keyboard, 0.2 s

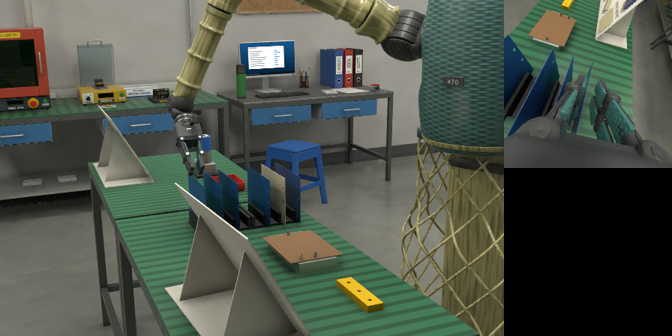R -182 468 1852, 24 72 -65, -94 0 -34, 19. Base. Camera 1468, -1 25 97, 100 2 0

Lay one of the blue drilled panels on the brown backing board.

> d2 f11 s5
